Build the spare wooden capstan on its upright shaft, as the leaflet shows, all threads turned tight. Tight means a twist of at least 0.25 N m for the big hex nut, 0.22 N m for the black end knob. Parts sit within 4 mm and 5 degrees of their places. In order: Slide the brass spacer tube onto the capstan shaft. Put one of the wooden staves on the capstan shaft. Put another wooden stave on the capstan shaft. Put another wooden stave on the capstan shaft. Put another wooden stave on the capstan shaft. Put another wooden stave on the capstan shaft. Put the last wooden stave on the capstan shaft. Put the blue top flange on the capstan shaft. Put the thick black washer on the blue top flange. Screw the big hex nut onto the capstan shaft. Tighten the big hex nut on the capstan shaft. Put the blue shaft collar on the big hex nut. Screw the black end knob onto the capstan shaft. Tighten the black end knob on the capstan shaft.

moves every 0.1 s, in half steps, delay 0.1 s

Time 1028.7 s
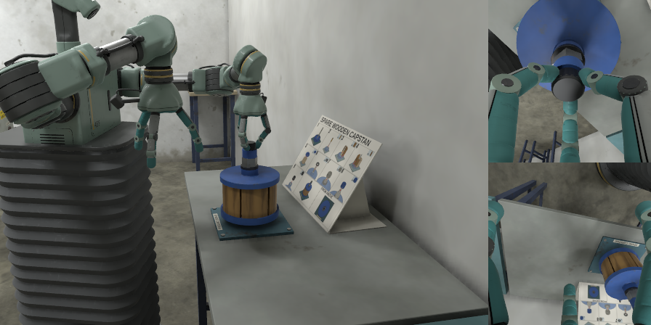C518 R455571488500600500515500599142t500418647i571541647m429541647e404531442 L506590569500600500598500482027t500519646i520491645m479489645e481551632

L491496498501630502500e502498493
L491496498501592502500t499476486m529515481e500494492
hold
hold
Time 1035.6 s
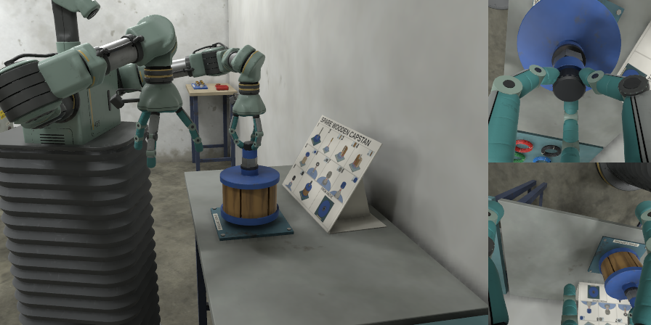C518 R455571488500600500515500599142t500418647i571541647m429541647e404531442 L505590570501600500559499581027t500520646i518490646m479490646e479536635

L493496496501566502500
L493496496501568502500
L493496496501568502500i473516482m534513480
L493496496500560500500
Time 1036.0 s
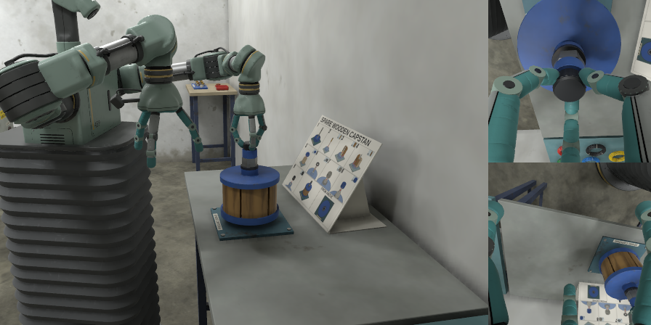C518 R455571488500600500515500599142t500418647i571541647m429541647e404531442 L505590570500600501586499551027t500520646i517489645m478491646e480540635

L493496496500546500500
L491496496499532502500i475518482m535512480
L496496501500498500500i477520482m536510479
hold
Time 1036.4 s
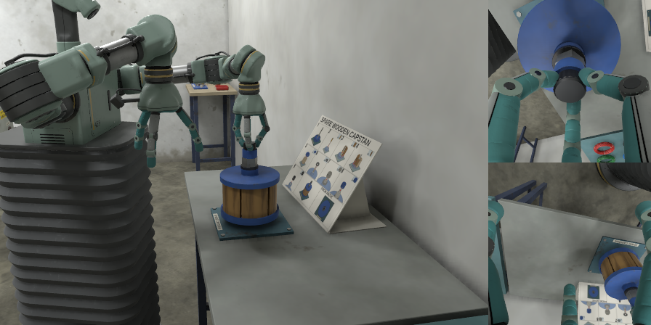C518 R455571488500600500515500599142t500418647i571541647m429541647e404531442 L505590570501600500596499528027t500520646i514487645m476493646e480542635

Lt499476487m538508479
hold
hold
Lt499480489i480518485m533508482
Lt500491496i491508495m514504495
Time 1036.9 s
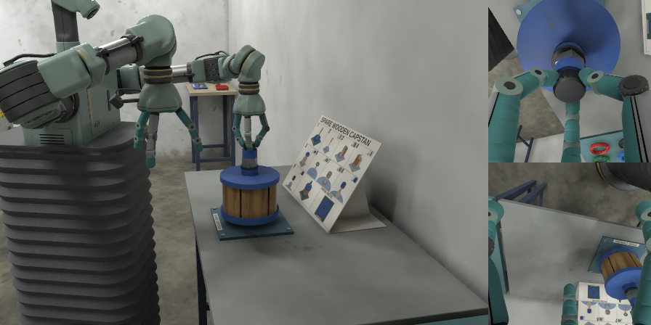C518 R455571488500600500515500599142t500418647i571541647m429541647e404531442 L505589570501600500594499534028t500520646i516487646m476491647e480541635

Lt500501500i501500500m500500501
Lt500502500i501499500m499499500
Lt500503500i502499500m498498500
Lt500503500i503498500m497497500
Lt500507500i508497500m495494500
Lt500508500i508498500m498496500
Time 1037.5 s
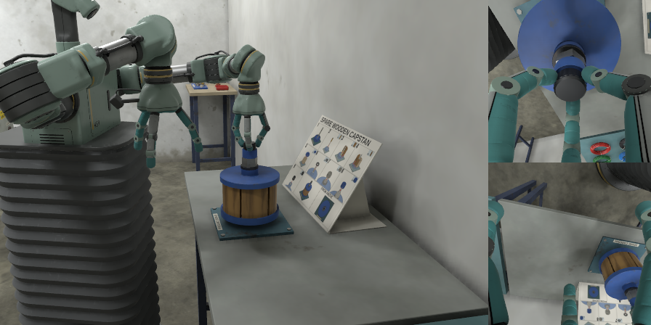C518 R454571488500600500515500599142t500418647i571541647m429541647e404531442 L505589569501600501594499534035t500525646i519486646m473489647e480541635

Lt500506500m500496499
Lt500502500
Lm501499500
L499498502
